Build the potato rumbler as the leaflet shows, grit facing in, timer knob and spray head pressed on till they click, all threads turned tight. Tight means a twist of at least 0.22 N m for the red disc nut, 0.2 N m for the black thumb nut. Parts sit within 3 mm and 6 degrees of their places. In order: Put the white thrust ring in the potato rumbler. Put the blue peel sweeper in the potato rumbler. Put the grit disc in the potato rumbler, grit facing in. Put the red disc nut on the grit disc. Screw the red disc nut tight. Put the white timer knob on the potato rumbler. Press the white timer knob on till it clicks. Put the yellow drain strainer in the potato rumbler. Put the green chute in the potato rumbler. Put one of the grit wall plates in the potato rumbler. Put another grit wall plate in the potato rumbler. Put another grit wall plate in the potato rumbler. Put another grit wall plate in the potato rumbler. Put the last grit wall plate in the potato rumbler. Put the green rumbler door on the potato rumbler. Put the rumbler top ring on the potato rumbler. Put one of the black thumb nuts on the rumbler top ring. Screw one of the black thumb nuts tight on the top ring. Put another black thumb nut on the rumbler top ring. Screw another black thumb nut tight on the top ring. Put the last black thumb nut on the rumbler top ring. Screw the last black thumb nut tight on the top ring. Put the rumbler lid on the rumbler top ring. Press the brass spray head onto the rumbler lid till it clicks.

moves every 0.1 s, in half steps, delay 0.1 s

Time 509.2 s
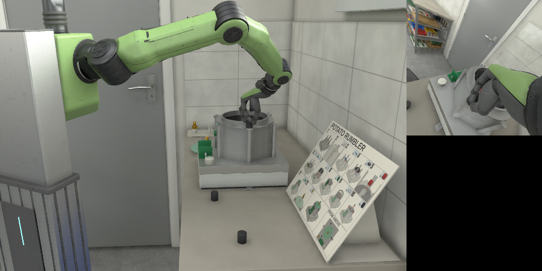C517 R539586570492600505444491582017t509523623i519536612m508573627r490542558e517502508

Rt505494502i507552512m499503499r500498506
Rt503500501i506556510m499499499r500499505
R490498520i506555509
R488498522i505557509m499497499r500500502
Rt501501500i505559509m500497499
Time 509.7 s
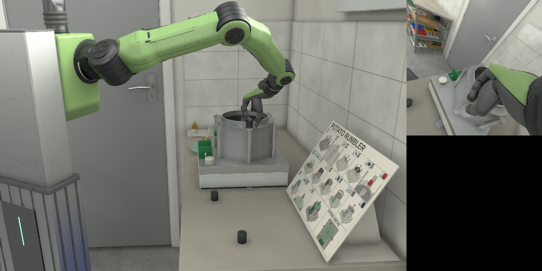C517 R540585568492600506444491582028t514518624i521543614m506577626r490540565e517502508

Ri505561509m500497499
Ri505563508m500497499
Ri505563508m500497499
Ri505566507
R492500520m500497500
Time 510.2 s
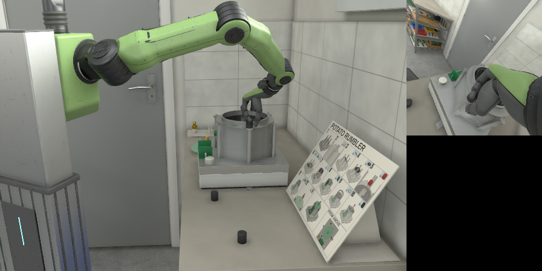C517 R540585569492600505444491582025t515518624i520541615m506575625r490540566e517501508

Ri506567507
hold
hold
hold
Ri507567506
hold
Rm500499499
R494502518
hold
Rm500499500
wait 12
Rm501499500
hold
hold
hold
Rm499500500
hold
hold
hold
hold
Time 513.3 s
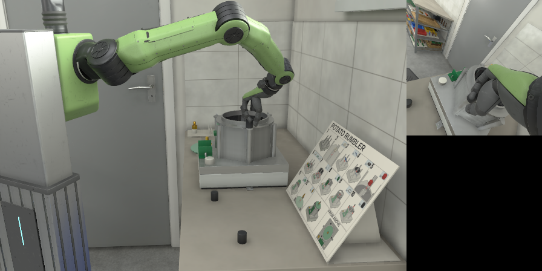C517 R540585569492600505444491582025t515518624i520540616m506576625r490540566e517502508

Ri506567506
R494502518498490496500m500499500
R492502518500476490500
R490502516498454484500
R490502516498432480500
R490504516496416482500
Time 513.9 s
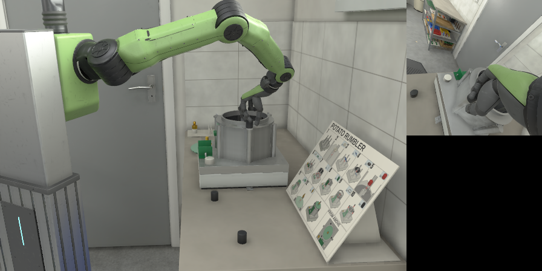C517 R540585569500600504422497562026t515518624i520542617m506575625r490540566e516500516

R490504516494410490500i506565505
R490504518494418496500m500501500
R488506518494436502500
R486508518496458504500t500508500i504519508m500495500
R482508516i502503502
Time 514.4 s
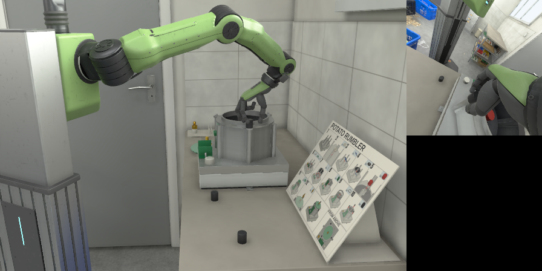C517 R541585569501600503400501508047t515518624i525586627m506576625r490540566e514502533

R492498506500494500500t500508500i498500499m500495500
R504498490t500502500i498512498m500495500
Ri499507499m500495500
Ri499499499m500495500
Ri500496500m500495500
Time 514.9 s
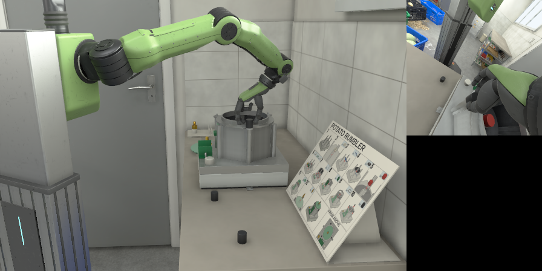C517 R540585570500600503400500503035t515525625i524583626m506567626r490540566e513503537

Ri500495500m500494500
R500500500m500494500
R500500500i500495500m500499500
R498500502i500494500
Ri500494500m500500499
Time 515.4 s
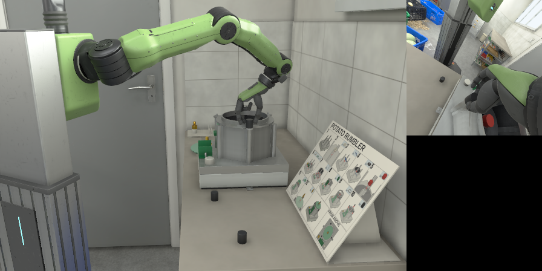C517 R539585571501600502400501503030t515524625i524575626m506563626r490540566e513503537

Ri500494500
Ri500494500
Ri500494500
Ri500493500
Ri500493500
